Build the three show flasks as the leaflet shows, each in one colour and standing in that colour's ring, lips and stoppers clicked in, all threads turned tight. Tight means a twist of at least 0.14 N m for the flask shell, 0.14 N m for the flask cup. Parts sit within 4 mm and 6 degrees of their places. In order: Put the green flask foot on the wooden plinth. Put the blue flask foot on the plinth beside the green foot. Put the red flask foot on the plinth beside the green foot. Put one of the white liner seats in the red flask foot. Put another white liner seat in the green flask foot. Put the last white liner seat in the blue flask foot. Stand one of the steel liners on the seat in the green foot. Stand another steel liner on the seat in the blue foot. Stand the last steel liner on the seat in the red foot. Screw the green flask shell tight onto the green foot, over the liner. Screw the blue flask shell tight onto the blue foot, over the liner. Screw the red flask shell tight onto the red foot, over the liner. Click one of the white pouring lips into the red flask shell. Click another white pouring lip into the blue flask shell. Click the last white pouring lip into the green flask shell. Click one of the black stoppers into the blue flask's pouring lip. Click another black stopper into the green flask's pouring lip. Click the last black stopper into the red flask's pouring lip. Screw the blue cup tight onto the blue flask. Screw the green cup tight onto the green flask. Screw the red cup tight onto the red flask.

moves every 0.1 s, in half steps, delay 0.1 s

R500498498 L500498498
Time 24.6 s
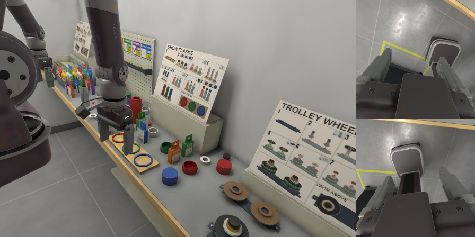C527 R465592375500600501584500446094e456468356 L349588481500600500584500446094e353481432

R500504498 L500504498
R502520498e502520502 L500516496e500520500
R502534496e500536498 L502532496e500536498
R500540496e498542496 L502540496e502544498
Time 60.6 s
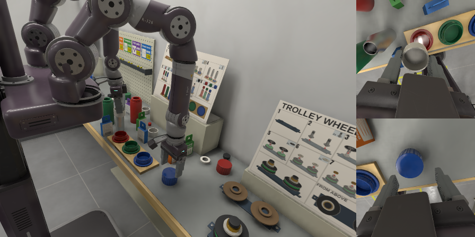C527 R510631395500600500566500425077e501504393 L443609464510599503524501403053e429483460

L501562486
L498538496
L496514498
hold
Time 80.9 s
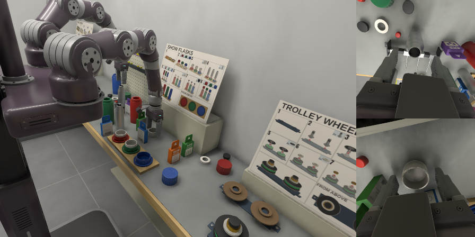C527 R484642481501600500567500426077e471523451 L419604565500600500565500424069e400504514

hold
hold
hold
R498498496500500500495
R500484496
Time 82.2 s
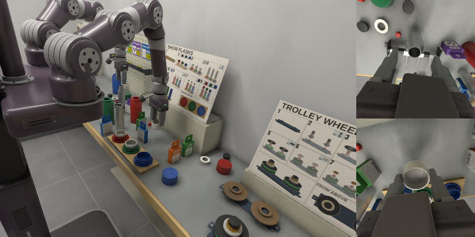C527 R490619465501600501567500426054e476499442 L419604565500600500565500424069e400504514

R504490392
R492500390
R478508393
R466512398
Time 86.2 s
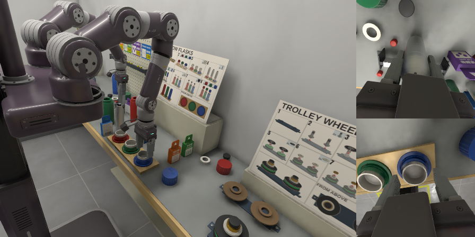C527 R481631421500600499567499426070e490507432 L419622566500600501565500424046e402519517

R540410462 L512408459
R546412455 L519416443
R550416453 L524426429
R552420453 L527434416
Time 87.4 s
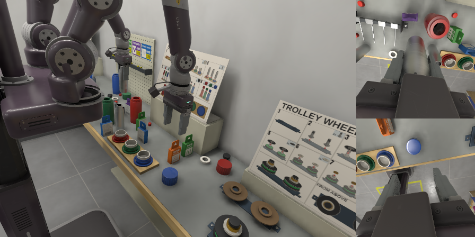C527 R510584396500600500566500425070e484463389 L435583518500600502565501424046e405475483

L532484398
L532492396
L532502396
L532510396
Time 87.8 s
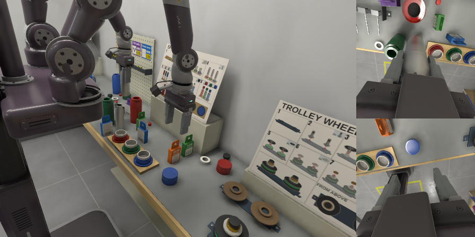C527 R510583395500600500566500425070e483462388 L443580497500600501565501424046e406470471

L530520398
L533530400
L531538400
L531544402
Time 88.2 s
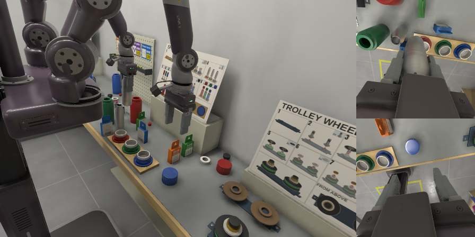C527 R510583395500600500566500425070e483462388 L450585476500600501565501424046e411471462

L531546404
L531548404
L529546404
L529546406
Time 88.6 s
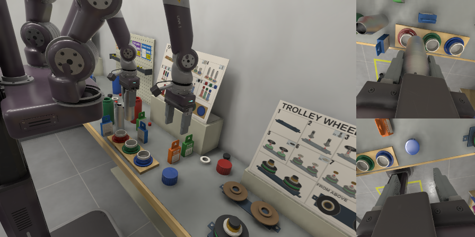C527 R511583395500600500566500425070e483462388 L457596457500600501565501424046e421477454

L524540419
L517532439
L508518466
L501506486
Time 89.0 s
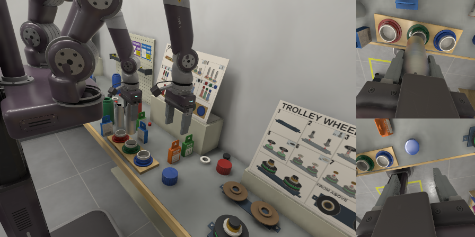C527 R511584395500600500566500425070e483462388 L462604441500600501565501424046e428484444

hold
L498498500
hold
hold
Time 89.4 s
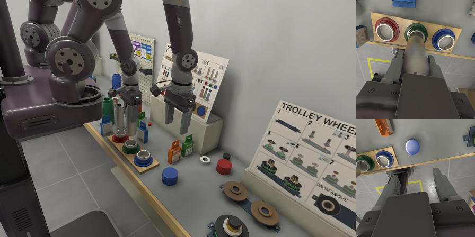C527 R510583395500600500566500425070e483462388 L462604441500600500565500424046e429485443

R496498500
R494498502 L496498502
hold
hold
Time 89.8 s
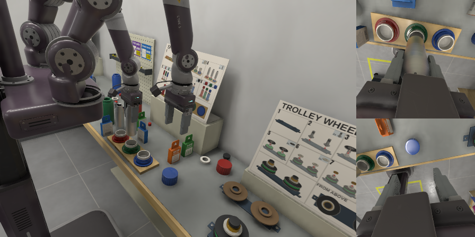C527 R510584395500600500566500425070e483462388 L462604441500600500565500424046e429485444

hold
hold
Re490506499 L498518494
L498536492
L498546494
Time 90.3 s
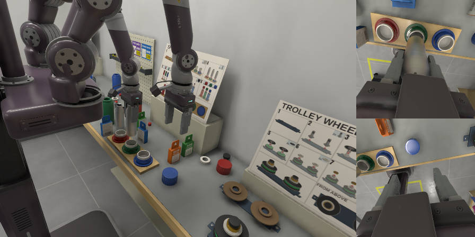C527 R510584395500600500566500425070e482463388 L462605440500600500565500424046e429487443

L500544498
L498540500500500500500
L496530500
L496526500
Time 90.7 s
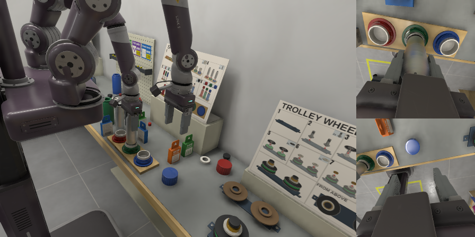C527 R510583395500600500566500425070e482463388 L462615440500600500565500424046e434494442

L496526500
L496522500
L498516500
L498508500
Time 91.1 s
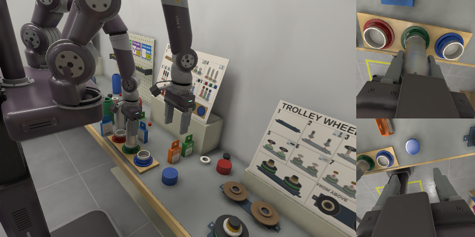C527 R510583395500600500566500425070e482463388 L462621440500600500565500424046e436499442

hold
hold
L498498500
hold
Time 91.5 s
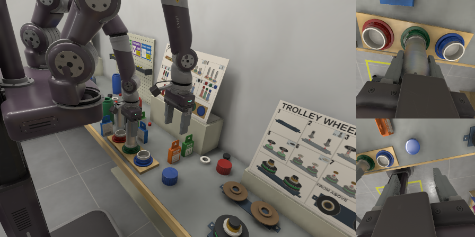C527 R510584395500600500566500425070e482463388 L462622440500600500565500424046e436500442

hold
hold
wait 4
L496498500500500500514
hold
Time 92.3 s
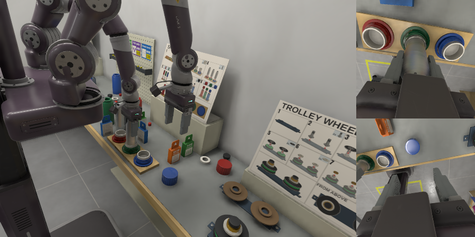C527 R510584395500600500566500425070e482463388 L462622440500600500565500424046e436500442

hold
hold
hold
L498484500
L500460500
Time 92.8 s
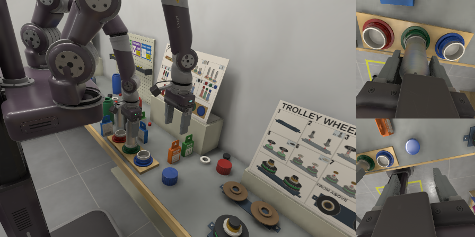C527 R510583395500600500566500425070e482463388 L462622440500600500565500424060e436500442

L498432502
L492412504
L485406513
L477412523
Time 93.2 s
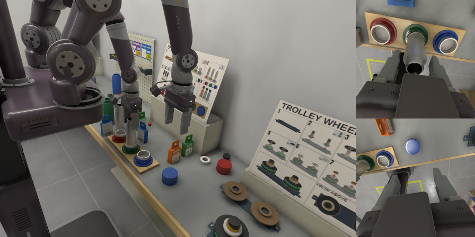C527 R510584395500600500566500425070e482463388 L462609440500600500565500424060e431489443

L464424536
L453436549
L441450559
L432460568
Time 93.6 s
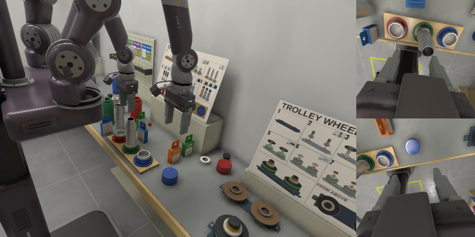C527 R510584395500600500566500425070e482463388 L455593447501600500565500424060e419476448

L426470574
Re500502500 L424478576e456468534
Re498500500 L422484578e468470538
Re498502500 L422488578e474472539
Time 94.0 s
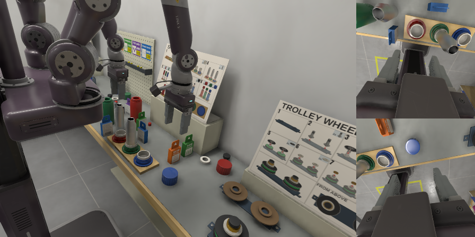C527 R510583395500600500566500425070e482463388 L441586462501600499565499424060e407468455

L422492578e470482540
L422494578502498502500e464490538
L422496578e462492534
L422496576e462496532
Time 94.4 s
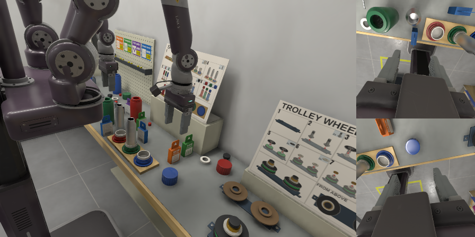C527 R510583395500600500566500425070e482463388 L426584478501600499565499424060e400464463

L432496566502500502500e470500530
L447498553e479500523
L466498532e489502515
L483500513e496502506
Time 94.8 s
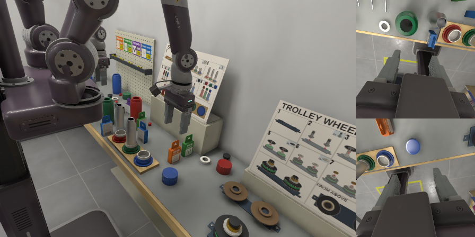C527 R510583395500600500566500425070e482463388 L412583492501600499566498425060e393463469

Le500502500
hold
L498498500
B500504500
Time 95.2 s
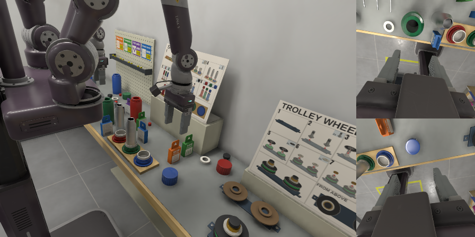C527 R510583395500600500566500425070e482463388 L411584494500600500566500425060e393464470

B500515501
B500530501
B499544502
B499554502
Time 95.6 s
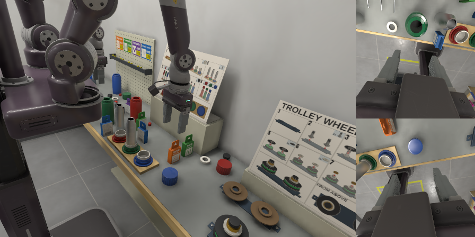C527 R507584399499600501566501425070e478463393 L407583497500600501566501425060e388464474

B499560503
B499560503
B499556503
B500547502
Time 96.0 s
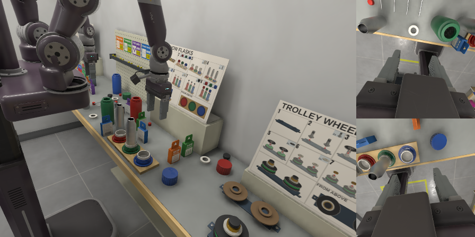C527 R489583419500600500567500425070e462463411 L389584517500600500567500425060e372464492

B500535501
B500521501
hold
hold
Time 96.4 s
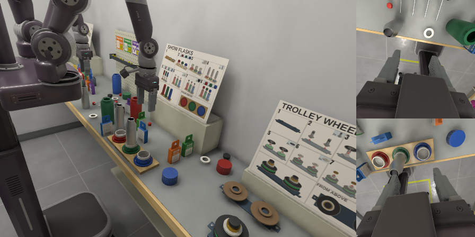C527 R479583431500600500567500426070e452463422 L378584529500600500567500426060e361463503

hold
hold
hold
hold
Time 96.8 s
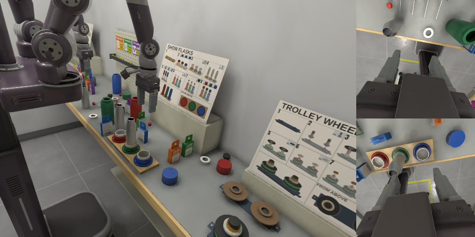C527 R480584430500600500567501426070e451463423 L379583527500600500567500426060e361463503

hold
hold
hold
R481506521500506500497
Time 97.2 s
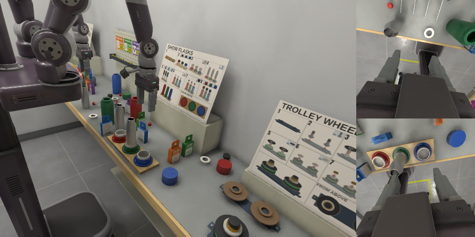C527 R479583431500600500567500426070e451463423 L378584528500600500567500426060e361463503

R463514548500512500500
R446522571500516500500
R436526584500518500500
R433528590500520500500
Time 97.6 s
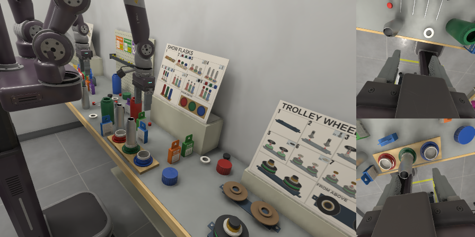C527 R473586439500600500561500421067e450464429 L379583528500600500567500426060e361463503

R431528590502520500500
R433530588502520500500
R433530588502520500500
R431530590502520500500
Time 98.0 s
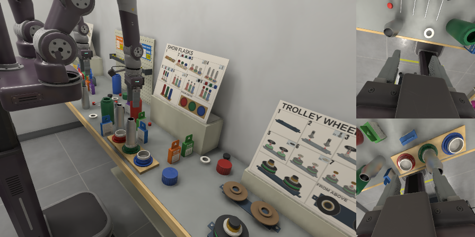C527 R460593458501600499549499413067e445468446 L378584528500600500567500426060e361463503

R431530590502522500500
R433530590502522502500
R435528586502520502500
R446524571502516502500
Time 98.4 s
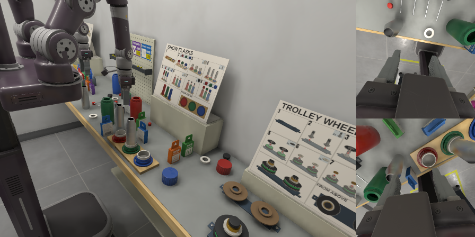C527 R446599477501600499535499406067e436475461 L378584528500600500567500426060e361463503

R459518552504512502500
R477510527
R490502509502502500500
hold
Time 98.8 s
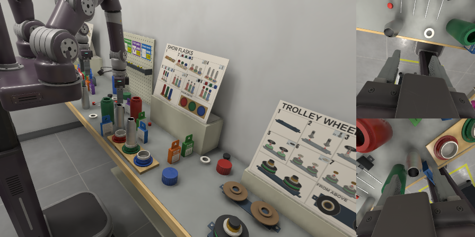C527 R437604489500600500527500404067e430480469 L378584528500600500567500426060e361463503

hold
hold
hold
hold
